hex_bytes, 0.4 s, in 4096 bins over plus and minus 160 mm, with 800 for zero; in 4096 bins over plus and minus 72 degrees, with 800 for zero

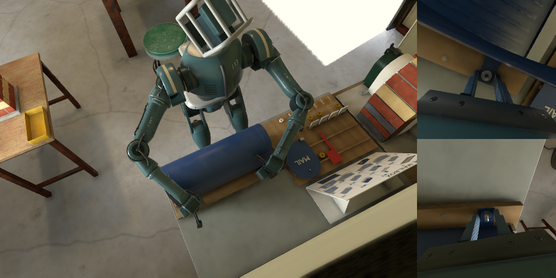R -188 1237 303, -13 98 17, -80 0 -60, 33. L 166 1237 468, -12 98 17, 81 0 59, 33. Base. Camera 2023, -8 87 48, 100 9 0

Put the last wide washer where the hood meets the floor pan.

7C87F66CC7FE8087E3B2E82E8096DB80E7FC7E7B2E800800800
